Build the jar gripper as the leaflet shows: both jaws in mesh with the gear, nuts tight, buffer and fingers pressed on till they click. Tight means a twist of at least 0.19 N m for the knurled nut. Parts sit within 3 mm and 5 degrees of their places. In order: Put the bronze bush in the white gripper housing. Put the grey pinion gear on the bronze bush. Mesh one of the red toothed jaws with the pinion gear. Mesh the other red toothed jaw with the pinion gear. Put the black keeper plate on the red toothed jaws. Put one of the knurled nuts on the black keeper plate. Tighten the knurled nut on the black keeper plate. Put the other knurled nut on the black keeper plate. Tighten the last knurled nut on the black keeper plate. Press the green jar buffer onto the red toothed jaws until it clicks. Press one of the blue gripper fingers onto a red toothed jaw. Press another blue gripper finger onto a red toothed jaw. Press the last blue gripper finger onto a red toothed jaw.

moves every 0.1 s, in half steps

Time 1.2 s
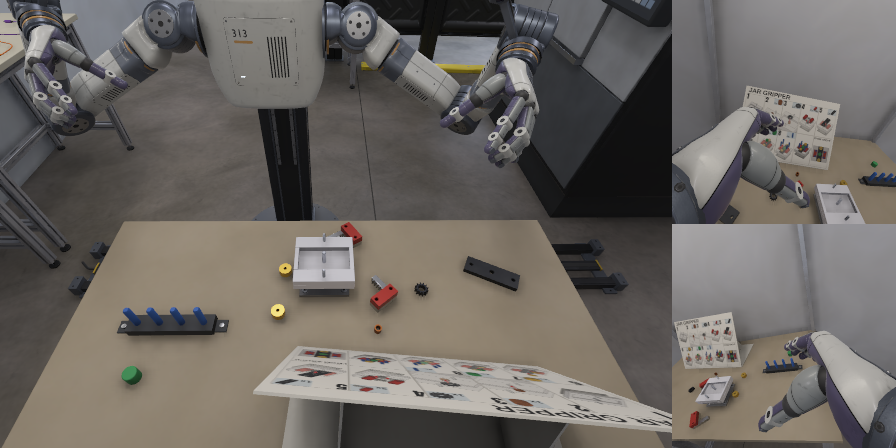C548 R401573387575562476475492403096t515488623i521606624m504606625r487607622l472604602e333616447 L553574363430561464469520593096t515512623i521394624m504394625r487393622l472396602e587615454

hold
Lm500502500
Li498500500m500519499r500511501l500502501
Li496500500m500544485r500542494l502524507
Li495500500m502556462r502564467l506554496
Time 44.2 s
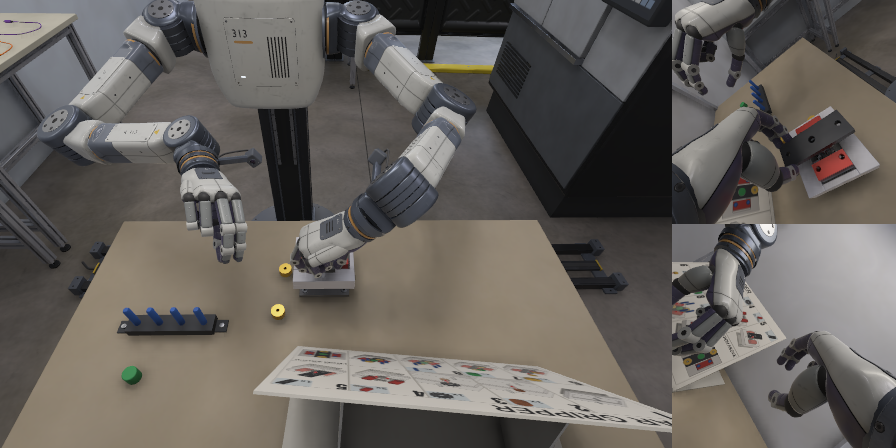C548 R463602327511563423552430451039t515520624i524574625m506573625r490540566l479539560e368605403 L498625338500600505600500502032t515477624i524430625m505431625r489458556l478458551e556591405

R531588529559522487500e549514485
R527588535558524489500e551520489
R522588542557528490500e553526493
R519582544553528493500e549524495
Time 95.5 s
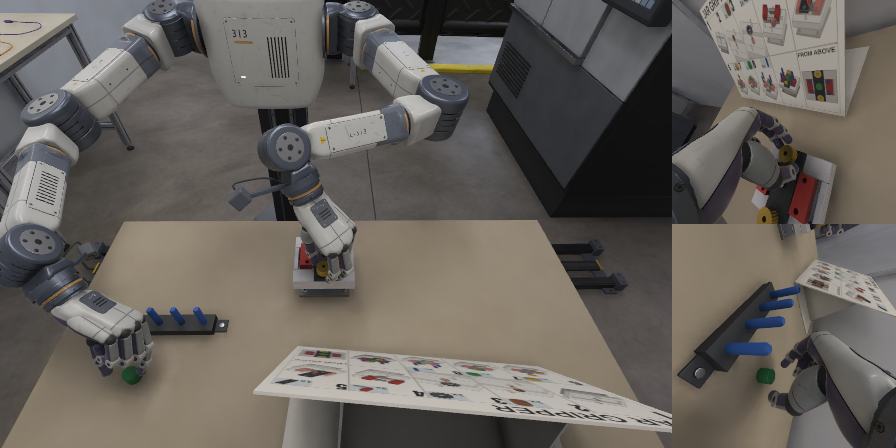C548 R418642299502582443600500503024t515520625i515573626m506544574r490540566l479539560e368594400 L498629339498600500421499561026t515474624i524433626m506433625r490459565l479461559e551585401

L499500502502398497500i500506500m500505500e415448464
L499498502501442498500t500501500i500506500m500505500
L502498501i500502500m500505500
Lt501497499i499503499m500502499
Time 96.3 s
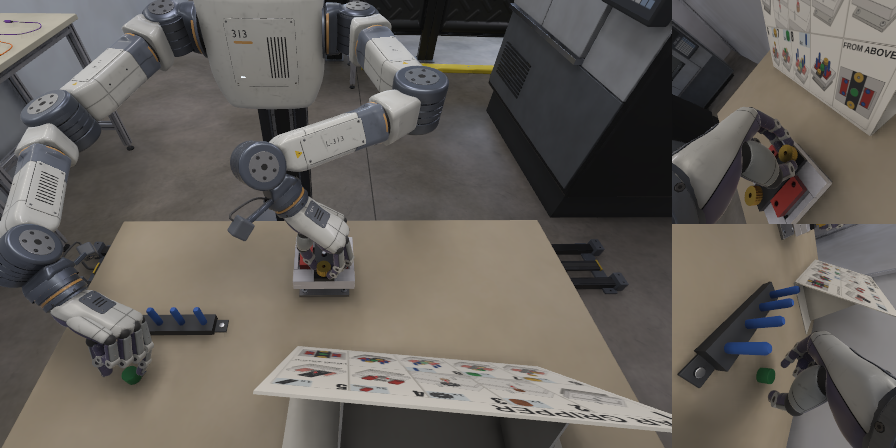C548 R418642299502582443600500503024t515520625i515573626m506544574r490540566l479539560e368594400 L498629339500600500404500529018t515471624i524438626m506438625r490460564l479461557e539579396

Re500496500 L500498500500560500500r500500497l501500497e548464515
L500498500499598502500
L500500500499616502500r500500497l500500498
L500500500500618500500t501478493i498512496m500509496l500500498
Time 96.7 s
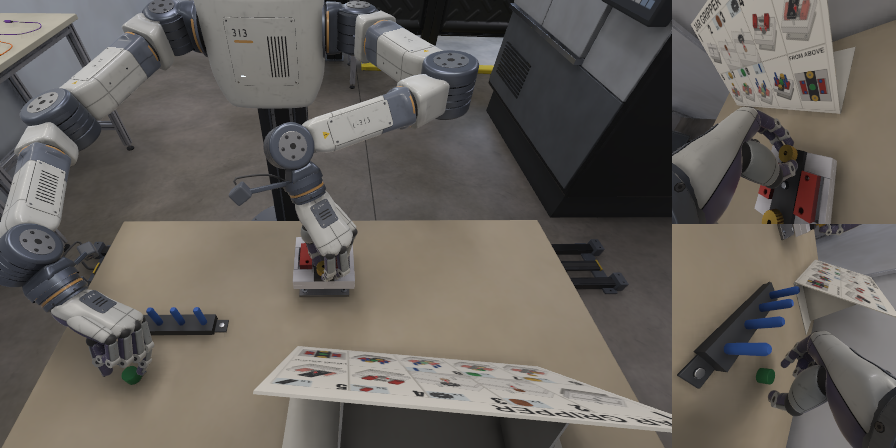C548 R419642299502582443600500503024t515520625i515573626m506544574r490540566l479539560e368594400 L498629339500600500444500583018t516471624i524438625m506438624r490460560l479461554e553574402

L500500500500618500500t501476492i497513496m499510496r500499497l500500498
L499500502499616502500t501473490i497515495m499512495l500499498
Re500502500 L499498502499610502500r500499498e564504548
L500500500499602502500
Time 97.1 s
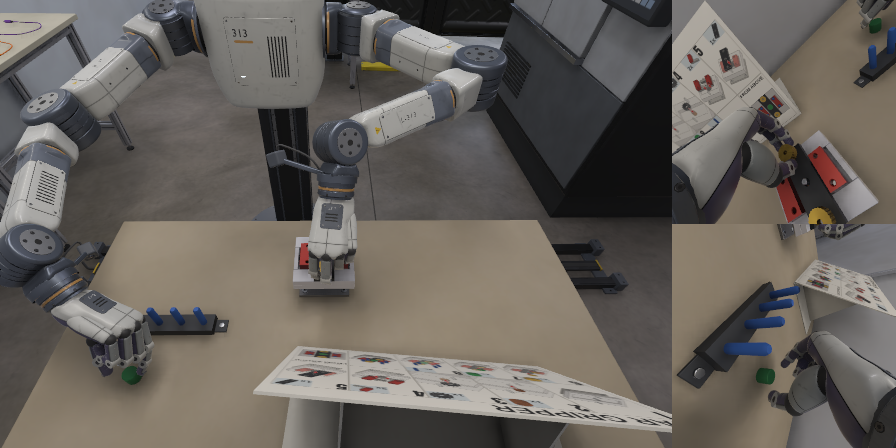C548 R419642299502582443600500503024t515520625i515573626m506544574r490540566l479539560e368594400 L498629339501600500520499598017t515470624i524438626m505438625r490459557l478460552e569575412

L500500500501594503500t501475490i497516494r500499499l500499499
L500500500501588503500
L500500500499586502500
L500500500499584502500r500499499l500499499
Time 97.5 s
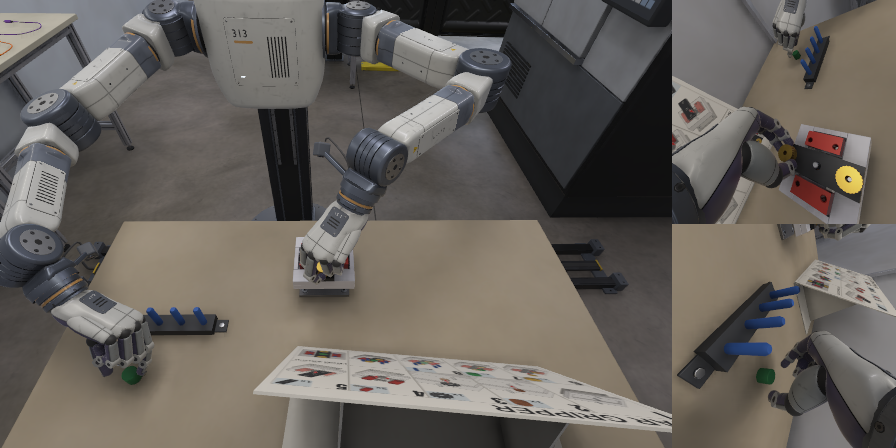C548 R419642299502582443600500503024t515520625i515573626m506544574r490540566l479539560e368594400 L498629339500600500573500568017t515470624i524438626m505438625r490459557l478459551e572578415

L500498500500584500500e476536482
L498498499500590500500e457558471
L500500500500602500500
L500500500499594502500t501484495i499510497m500507497
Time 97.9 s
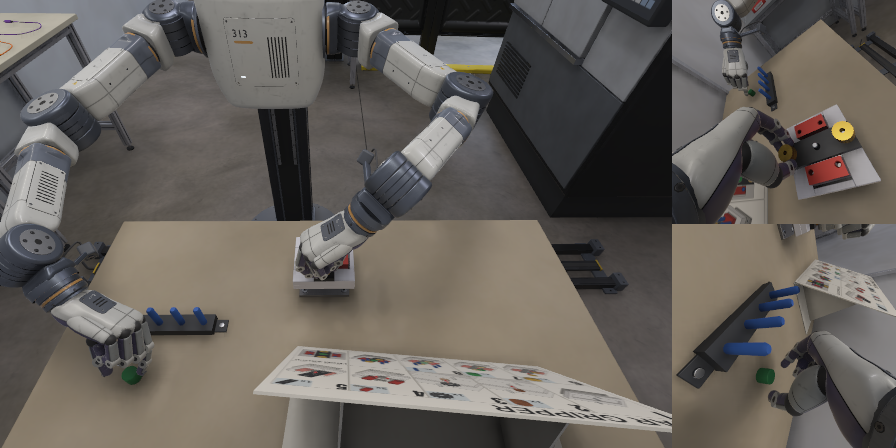C548 R419642299502582443600500503024t515520625i515573626m506544574r490540566l479539560e368594400 L498629339500600500600500509017t515470624i524438625m505438625r490458556l478458550e564587409

L500498500500546500500t500497500i500502500m500501500
L500500500500488500500t500502500i500498500m500498500
L502500501501436498500t500503500i499496500m500496500
L502500501500408500500t500504500i500493500m500494500r500501502l500501501
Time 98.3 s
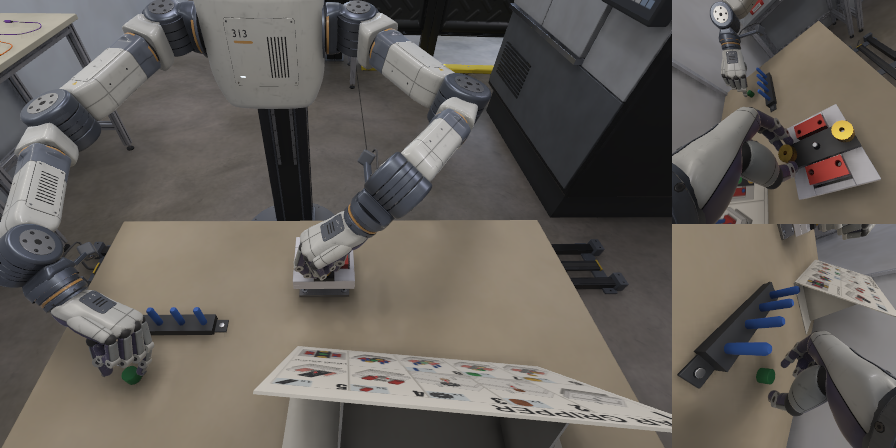C548 R418642299502582443600500503024t515520625i515573626m506544574r490540566l479539560e368594400 L498629339500600501599500517022t515473624i524436626m505436625r490458556l478458550e564587409

L500500500500402500500t500504500i499493500m501494500r500503503l501503503
L499500502500408500500t500502500i500496500m501497500r500501506l500501504
L497500501498412499500i500500499r500501504l501501506
L498500499497412501500r500500503l501501505e507492504
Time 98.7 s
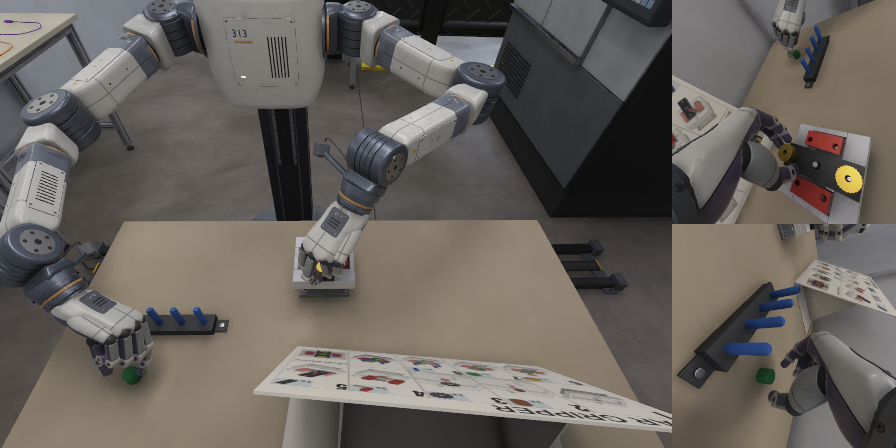C548 R418642299502582443600500503024t515520625i515573626m506544574r490540566l479539560e368594400 L498629339500600501562499579030t515476624i524431625m506431625r490460561l478460556e572584415

L498498499499410502500i500501500r500500502l500500503
L500498500500402500500r500500502l500500502
L500498500500396500500r500500502l500500502
L498500499500388500500r500500502
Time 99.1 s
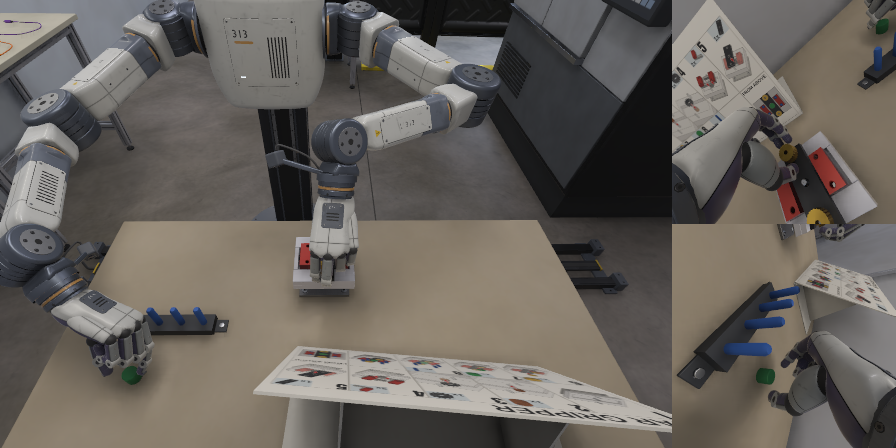C548 R419642299502582443600500503024t515520625i515573626m506544574r490540566l479539560e368594400 L498629339499600500507500600030t515476624i524431626m506431625r490460564l478461559e568584412

L498502499501384498500r500500502
L498502499501384498500e413500446
L500502500501384498500t500496500i500505500m500504500
L500500500502384497500i500506500e400478452
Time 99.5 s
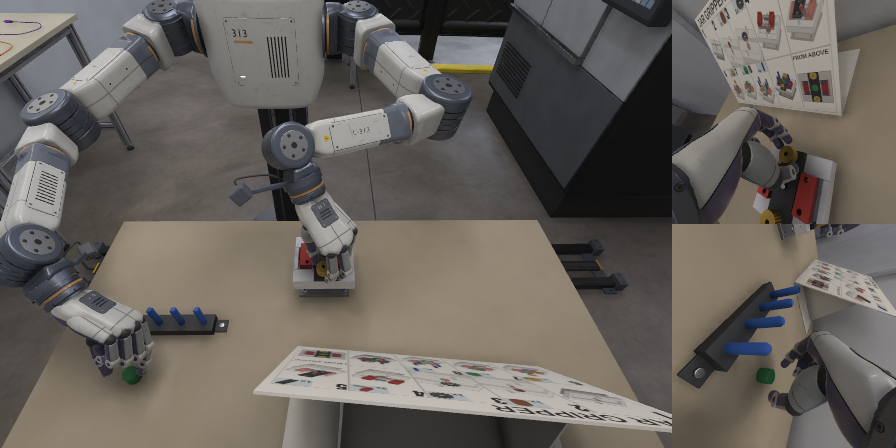C548 R418642299502582443600500503024t515520625i515573626m506544574r490540566l479539560e368594400 L498629339498600499425499567026t515474624i524433626m506433625r490460565l479461560e553585402

L498502503504390498500t500496500i500506500m500504500e407448459
L499498502502424497500t500496500i500506500m500504500
Lt500501500i500501499m500504500e471480490
Lt500497499i499503499m500501499
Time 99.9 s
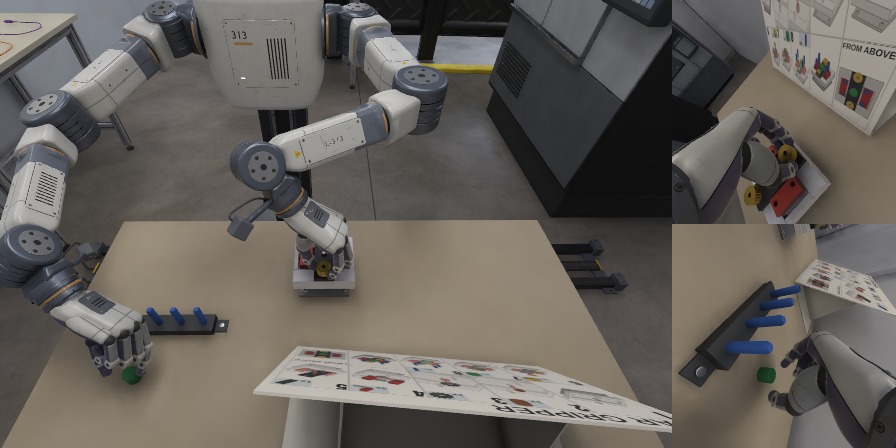C548 R418643299502582443600500503024t515520625i515573626m506544574r490540566l479539560e368594400 L497629339500600500404500529021t515472624i524437626m506436626r490460565l479461560e540578396

L502500501502500501500t501486496i498508497m500506497r500499499l500500498
L499500502t502479494i498511497m500507497r500500497l501500497
L498498499500520500500t502478493m500508497e518482505
L500498500500564500500i498512496r500500497l501499497e553464519
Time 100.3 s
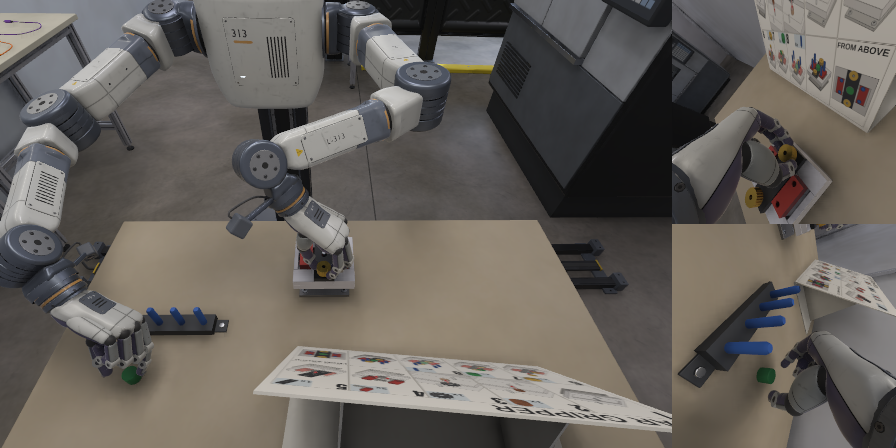C548 R418643299502582443600500503024t515520625i515573626m506544574r490540566l479539560e368594400 L497629339500600500406500533018t515470624i524437626m506437624r491460563l479461557e540577397

L502498501499600502500r500500497
L502500501499616502500t503483495i499511497l500500498
L500500500500618500500t502480493i498512496m499509496r499500497l500500498
L500500500500618500500t503477492i498513496m499510496l500500498
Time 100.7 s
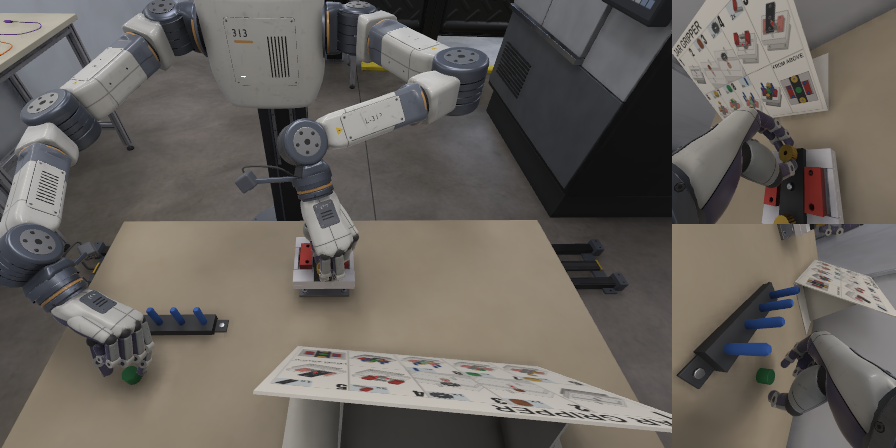C548 R419642299502582443600500503024t515520625i515573626m506544574r490540566l479539560e369594400 L498629339500600501463500593018t515470624i524438626m506438624r490460560l479460554e558573404

L500500500499616502500t503474490i497514495m499511495r500499497l500499498
Re499500502 L500500500499610502500l500499498e564506548
L500500500499602502500r500499498
L500500500499594502500i498515495r499499499
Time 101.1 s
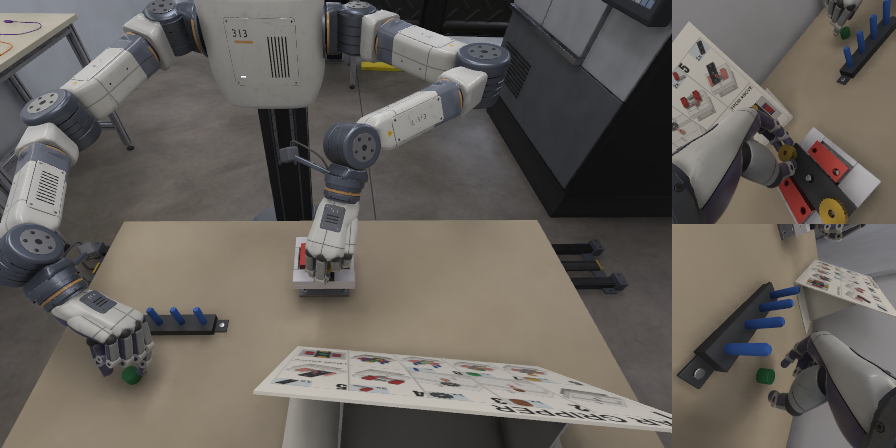C548 R419642299502582443600500503024t515520625i515573626m506544574r490540566l479539560e368594400 L498629339501600500537500593017t515470624i523437626m505438624r490459557l478459552e571575413

L500500500501588503500
L500500500501586503500
L500500500499584502500r500499499l500499499
L500498500500584500500e475538480
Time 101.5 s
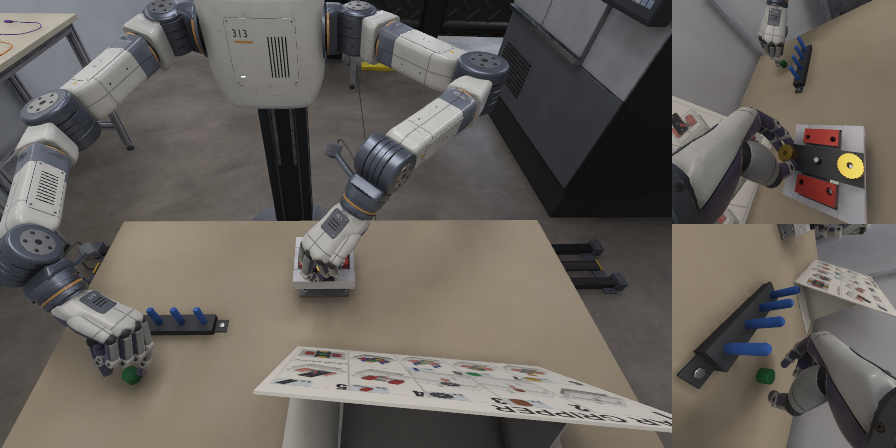C548 R419642299502582443600500503024t515520625i515573626m506544574r490540566l479539560e368594400 L498629339500600500583500556017t515469624i524438626m505438624r490458556l478458551e571579414

L498498499500592500500e454560469
L500500500500604500500
L499500502499590502500t501486496i498508498m500506498
L499500502499540502500t500499500i500501500m500501500
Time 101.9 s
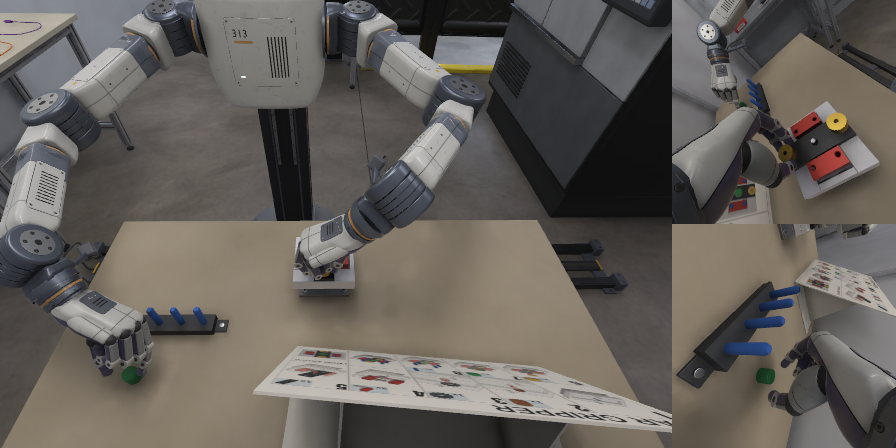C548 R419642299502582443600500503024t515520625i515573626m506544574r490540566l479539560e368594400 L498629339499600500600501501017t515470624i524438626m505438624r490458556l478458551e560587407

L499500502500482500500t500502500i500498500m500498500
L502500501499432497500t500503500i500495500m500495500
L502500501499406497500t501503500i500492500m500494500r500501502l500501501
L500500500500402500500t501503500i500494500m501494501r500501504l500502504
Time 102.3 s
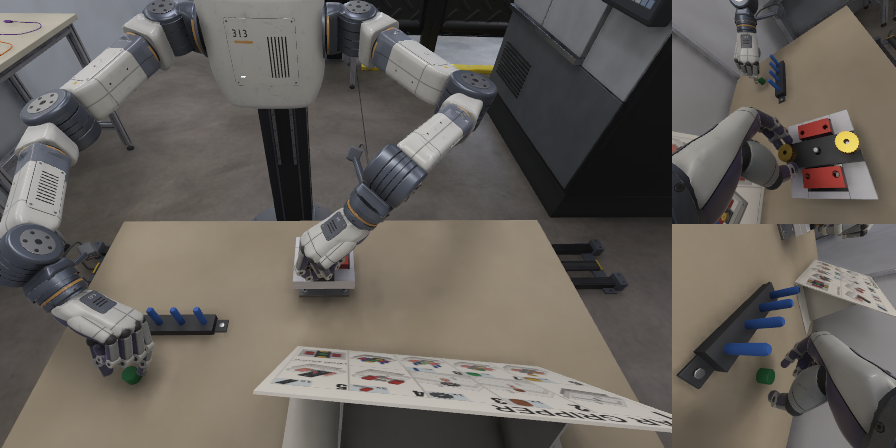C548 R419642299502582443600500503024t515520625i515573626m506544574r490540566l479539560e368594400 L498629339500600501590499543027t515474624i524432626m505433625r490458557l478459551e567587411

L498500499499408502500i500497500m501497501l501503504
L498500499499410502500t500501500r500501507l501501505
L500498500500412500500i500501500r500501505
L499498502500410500500r500501504l500500503
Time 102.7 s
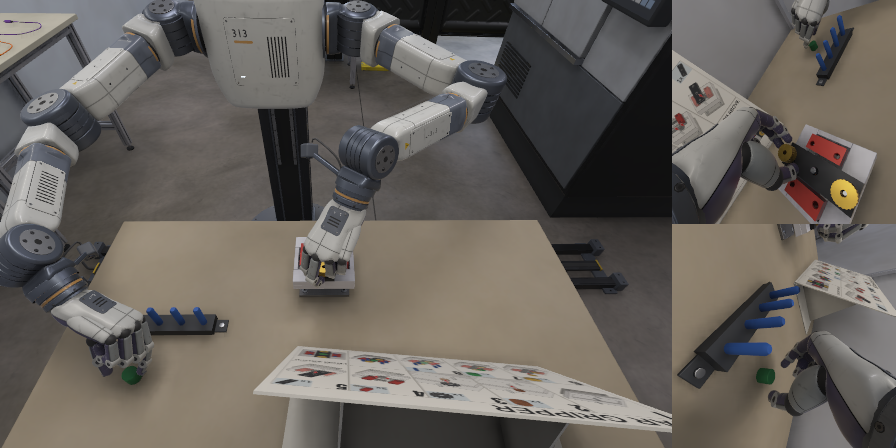C548 R419642299502582443600500503024t515520625i515573626m506544574r490540566l479539560e368594400 L498629339500600501547500588030t515476624i524431626m506430625r490460564l479460557e572584415

L498498499500402500500r500500502
L498500499500394500500r500500502l500500502
L498500499501388498500
L498500499501386498500l501500501
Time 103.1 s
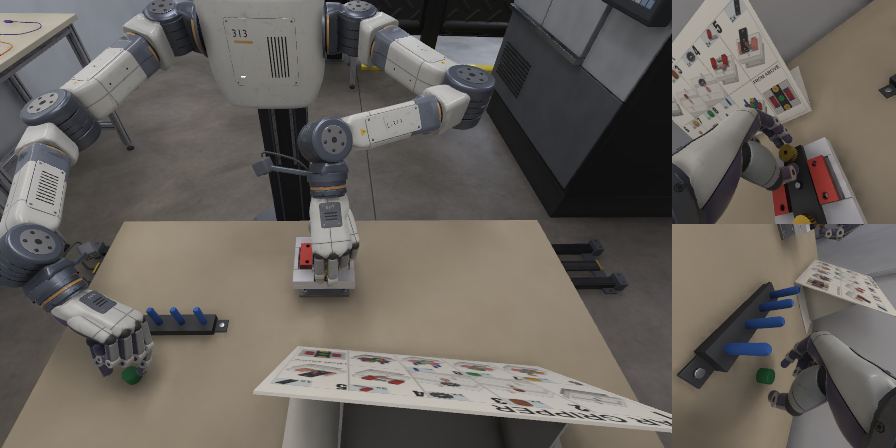C548 R419642299502582443600500503024t515520625i515573626m506544574r490540566l479539560e368594400 L498629339499600500475499597030t515476624i524431626m506431625r490460566l478460559e565583409

L498500499501384498500
L500502500501384498500t500495500i500507500m500505500e402504448
L499502502502384497500e402472453
L499502502502392497500i500507500m500505500e410446461
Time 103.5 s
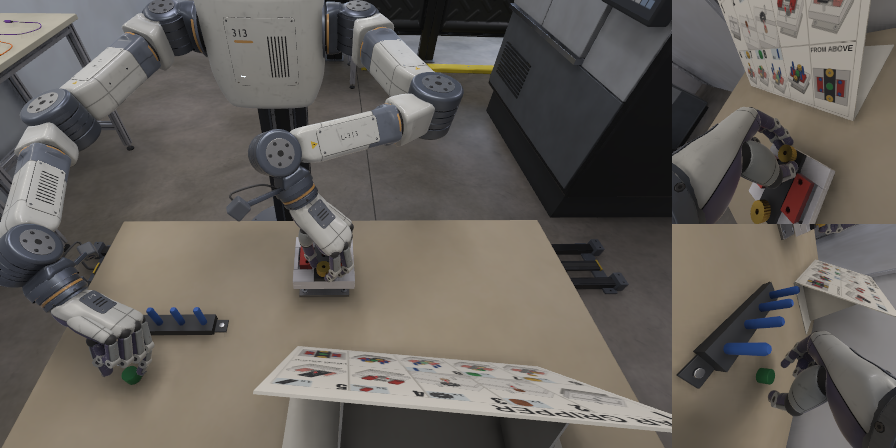C548 R419642299502582443600500503024t515520625i515573626m506544574r490540566l479539560e369594400 L497629339499600500413499549022t515472624i524436626m506435625r490460566l479461559e547583399

L499498502502430497500t500499500i500505499m500505500
L502498501501470498500t500501500i499502499m500505500
L502498501t501495499i499505499m500503499
Lt502484495i498510497m500507496r500500498l500500498
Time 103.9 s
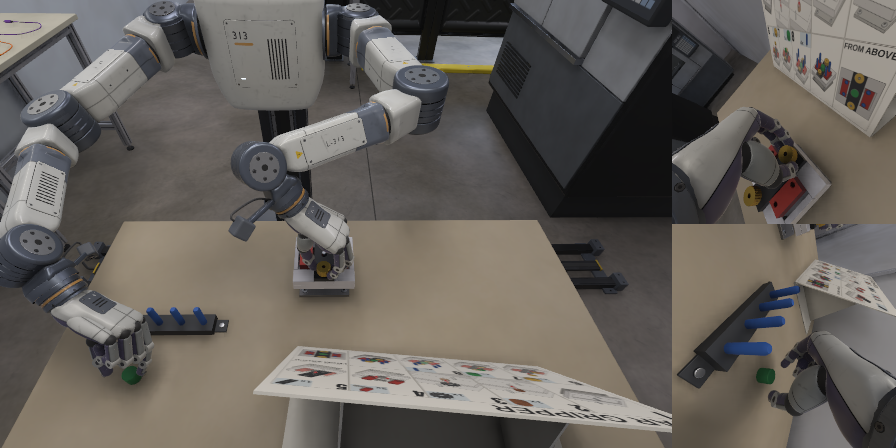C548 R419642299502582443600500503024t515520625i515573626m506544574r490540566l479539560e368594400 L498629339500600500404500528020t515473624i524438626m506437626r490460566l479461559e539578396

Lt503473490i498514495m500510494r500500497
Re500500500 L497498501502526501500t503471489i497515494m499511494l500500497e520480506
L499498502502570501500m499512495r500500497e553462519
L501498503500604500500t502481494i497512496m499509497r500500497l501499498
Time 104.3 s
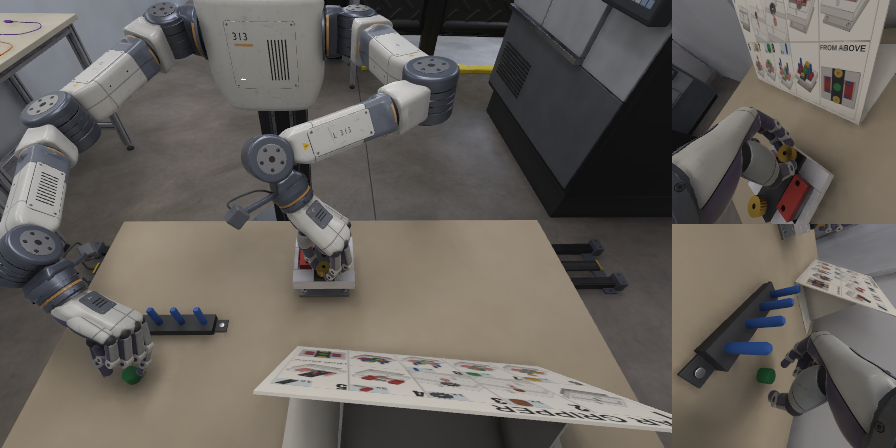C548 R418643299502582443600500503024t515520625i515573626m506544574r490540566l479539560e368595399 L497629339500600500417500556017t515470624i524439626m505438625r490460562l479461556e544575398

L501498503500616500500m500508497l501499498
L501498503499618502500t502478493i498514496m500509496r500500497l501499498
L501498503501620503500t502476492i498515495m500510496l500500498
L499500502499614502500t502473490i497517494m500512495r500499497l500500498
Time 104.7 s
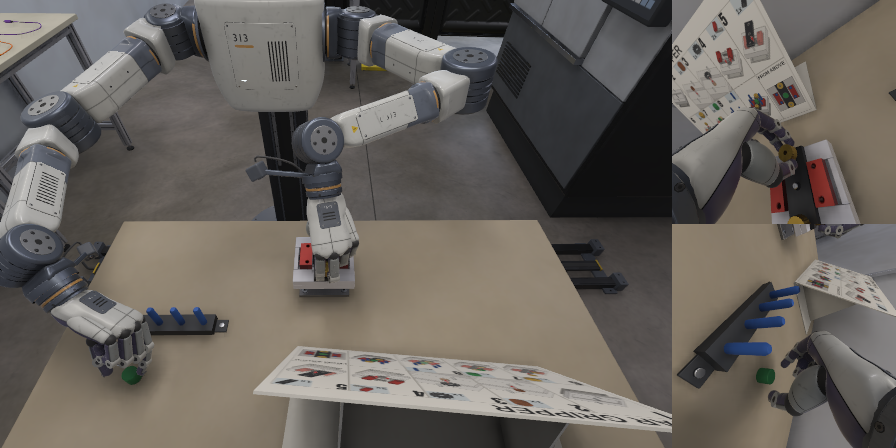C548 R419642299502582443600500503024t515520625i515573626m506544574r490540566l479539560e368595399 L498629339500600501486499599017t516470624i525438626m505438625r490460559l479460554e563574408

L499500502499606502500l500500498e561506546
L499500502499600502500r500499498
L500500500499594502500l500499499
L500500500501588503500r500499499l500499499
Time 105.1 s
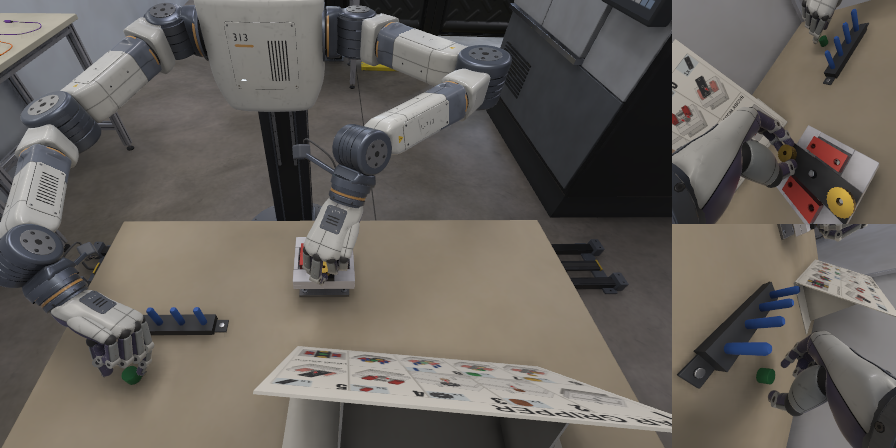C548 R419642299502582443600500503024t515520625i515573626m506544574r490540566l479539560e368595399 L498629339500600500553500585017t515470624i524438626m505438625r490459557l479459552e572576415

L500500500501586503500
L500498500499584502500
L500498500500584500500r499499499e473540479
L500498500500592500500e452560467
